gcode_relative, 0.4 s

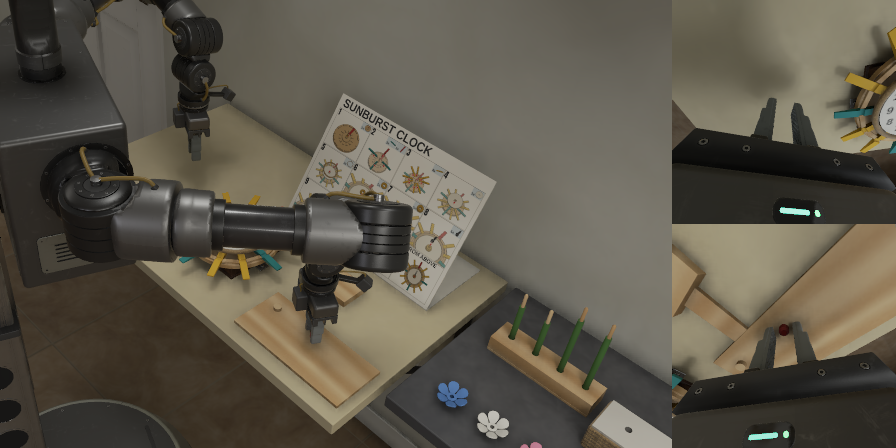R 446 -225 25, 0 0 -100, -17 -99 0, 25. L 392 321 98, 0 0 -100, -11 -99 0, 22. Base. Camera -76 -1122 1138, 40 66 -63, 89 -44 10

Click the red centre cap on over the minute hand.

T1 G91 G1 X0.3 Y0.5 Z-0.4 A0.0 B0.0 C0.0 S7.0
